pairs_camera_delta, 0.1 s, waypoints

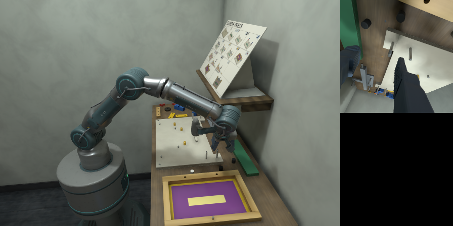R 209 155 926, 0 54 84, -99 10 -6, 66. Base. Camera 1491, -6 -88 -48

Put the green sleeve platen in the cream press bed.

position x=+107 y=+27 z=+32 rotation rx=+1.2 ry=+0.3 rz=+0.7 | base forward=+0 left=+0 turn_left=+0.0
